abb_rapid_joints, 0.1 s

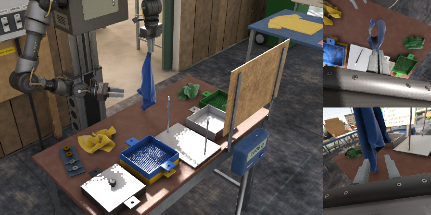R joints 9 36 -96 104 48 5 21, 317 -55 140, 70 71 -10, 71 -70 0, 36. L joints 113 8 -110 116 -65 16 22, 423 58 382, -3 0 -100, -9 100 0, 2. Torso joints 928. Base. Camera 1512 -998 1049, -58 60 -55, 72 70 1
T_ROB_R: MoveAbsJ [9.5,35.9,-95.9,103.9,48.1,4.9,21.1], vmax, fine, tool0;
T_ROB_R: g_MoveTo 36.0;
T_ROB_L: MoveAbsJ [112.9,7.8,-109.6,115.6,-65.1,15.6,22.0], vmax, fine, tool0;
T_ROB_L: g_MoveTo 1.8;
Set_torso [927.7];
Set_base [0.0,0.0,0.0];

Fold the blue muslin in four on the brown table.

T_ROB_R: MoveAbsJ [4.3,30.2,-93.1,104.5,55.2,0.3,14.6], vmax, fine, tool0;
T_ROB_L: MoveAbsJ [112.9,7.8,-109.6,115.5,-65.1,15.6,21.9], vmax, fine, tool0;
T_ROB_L: g_MoveTo 0.3;
